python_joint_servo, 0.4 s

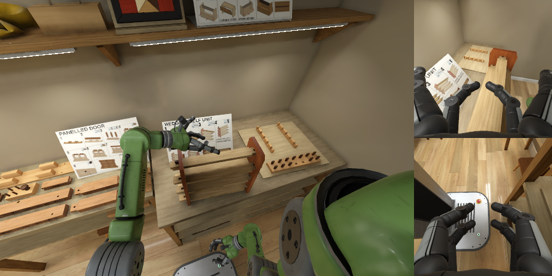R joints 36 -28 31 37 62 -87 -33, 182 -92 644, 0 70 -71, 100 0 0, 30, tips 18 -23 146, 18 23 146, -18 23 146, -18 -23 146. L joints -17 -18 81 54 85 -95 65, 505 -142 1200, 16 -90 -40, -98 -17 0, 126, tips 18 101 130, 18 -101 130, -18 -13 146, -18 13 147. Torso joints 811. Base. Head -18 48. Camera 106 -18 1656, 64 -21 -74, -31 -95 0
right.servo_j([0.625, -0.493, 0.534, 0.637, 1.081, -1.514, -0.569])
right.gripper.move(0.030)
right.move_thumb(0.018, -0.023, 0.146)
right.move_index(0.018, 0.023, 0.146)
right.move_middle(-0.018, 0.023, 0.146)
right.move_ring(-0.018, -0.023, 0.146)
left.servo_j([-0.298, -0.312, 1.411, 0.950, 1.477, -1.654, 1.131])
left.gripper.move(0.126)
left.move_thumb(0.018, 0.101, 0.130)
left.move_index(0.018, -0.101, 0.130)
left.move_middle(-0.018, -0.013, 0.146)
left.move_ring(-0.018, 0.013, 0.147)
torso.move(0.811)
base.move(0.000, 0.000, 0.000)
head.move(-0.315, 0.837)

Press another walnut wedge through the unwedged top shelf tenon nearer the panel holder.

right.servo_j([0.627, -0.492, 0.533, 0.637, 1.081, -1.516, -0.570])
right.move_thumb(0.018, -0.024, 0.146)
right.move_index(0.018, 0.022, 0.146)
right.move_middle(-0.018, 0.022, 0.146)
right.move_ring(-0.018, -0.024, 0.146)
left.servo_j([-0.300, -0.313, 1.412, 0.950, 1.476, -1.654, 1.132])
left.move_thumb(0.018, 0.101, 0.131)
base.move(0.011, -0.069, -0.039)
